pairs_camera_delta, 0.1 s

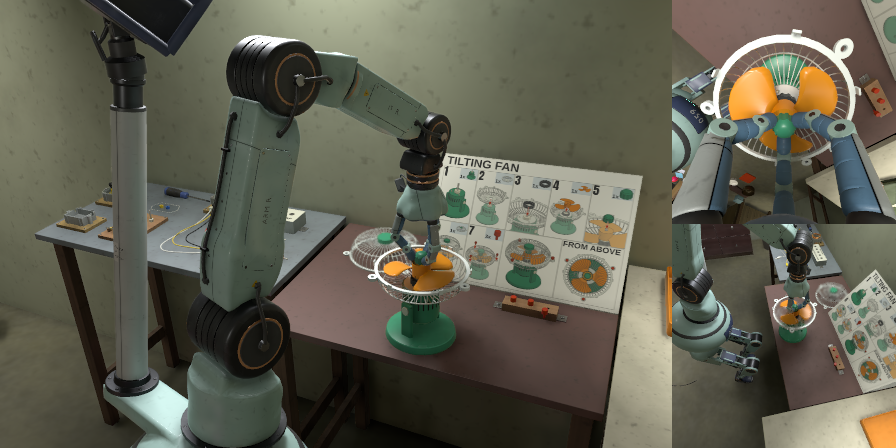R 167 60 1214, 5 89 45, 99 2 -15, 20, tips 0 -17 145, 15 9 145, -16 9 145. Base. Camera 797, -5 -89 -45

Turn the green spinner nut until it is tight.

position x=+0 y=+1 z=+1 rotation rx=+0.1 ry=+0.2 rz=+0.2 grip=+1 thumb thumb_x=+1 thumb_y=+28 thumb_z=-18 index index_x=-38 index_y=-15 index_z=-29 middle middle_x=+33 middle_y=-24 middle_z=-31 | base forward=+0 left=+0 turn_left=+0.0
